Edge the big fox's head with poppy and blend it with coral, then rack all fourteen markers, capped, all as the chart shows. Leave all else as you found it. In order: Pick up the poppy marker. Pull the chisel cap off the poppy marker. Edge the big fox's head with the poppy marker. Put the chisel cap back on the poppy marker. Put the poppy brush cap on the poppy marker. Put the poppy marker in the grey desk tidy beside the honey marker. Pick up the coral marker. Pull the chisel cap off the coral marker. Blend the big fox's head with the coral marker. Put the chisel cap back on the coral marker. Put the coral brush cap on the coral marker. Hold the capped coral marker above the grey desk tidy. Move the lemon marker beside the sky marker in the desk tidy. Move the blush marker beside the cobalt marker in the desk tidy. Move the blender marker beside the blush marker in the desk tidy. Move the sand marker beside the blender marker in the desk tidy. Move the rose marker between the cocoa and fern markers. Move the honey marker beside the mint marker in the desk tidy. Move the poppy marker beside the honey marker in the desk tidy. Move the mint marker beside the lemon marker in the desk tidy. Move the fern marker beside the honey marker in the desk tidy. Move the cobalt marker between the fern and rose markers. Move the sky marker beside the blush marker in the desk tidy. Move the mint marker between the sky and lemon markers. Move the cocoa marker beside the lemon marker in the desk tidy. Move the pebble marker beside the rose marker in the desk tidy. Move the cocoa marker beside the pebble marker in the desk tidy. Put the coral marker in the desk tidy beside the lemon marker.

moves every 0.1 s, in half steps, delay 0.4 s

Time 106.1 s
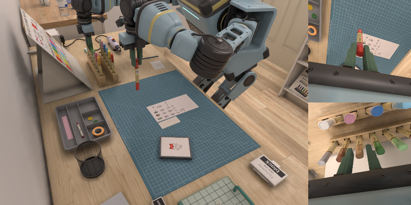C540 R420631517499600500545501411028e468585577 L487610438501600500585500552015e543575389

R500488500
R500466500
R499444498
R499434498
R508442506
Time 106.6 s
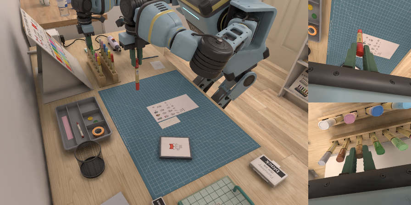C540 R420631517499600500545501411014e468585577 L487610438501600500585500552015e543575389

R523462516
R522482540e500490550
R507494569
R494500589
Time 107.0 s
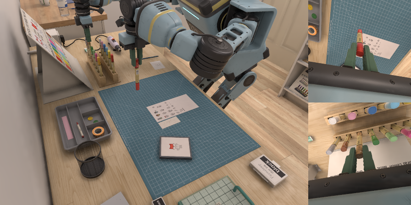C540 R420619517499600500545501411014e468580576 L487610438501600500585500552015e543575389

R492504594
R501508577
R519506551
R524504524
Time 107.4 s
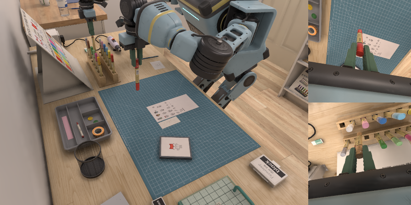C540 R423616528498600500545501411014e468578585 L487610438500600500585500552015e543576389

R513502509
hold
hold
hold
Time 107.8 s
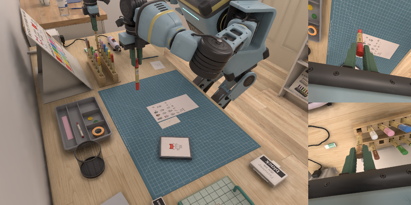C540 R424617542499600500545500411014e471580600 L487610438500600500585500552015e543576389

hold
R502506499
R502512499
R500518500
R500522500
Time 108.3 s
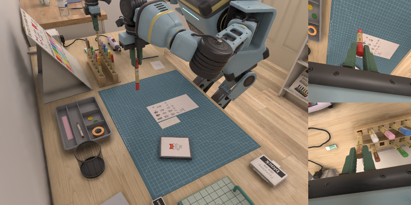C540 R425617542499600500545500411014e471580602 L487610438501600500585500552015e543576389

R500542500
R500558500e501520504
R500554500
R500534500
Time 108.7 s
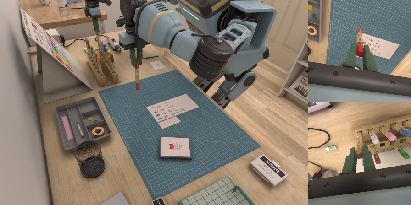C540 R425620542499600500545501411014e471581602 L487610438501600500585500552015e543576389

R500518500
hold
hold
R500502500499500498514
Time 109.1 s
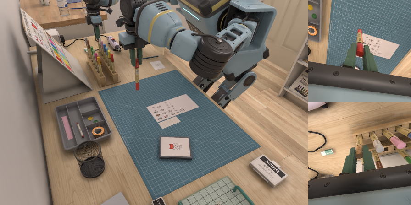C540 R425630542499600500545501411014e472585603 L487610438501600500585500552015e543575389

hold
hold
hold
R500494500
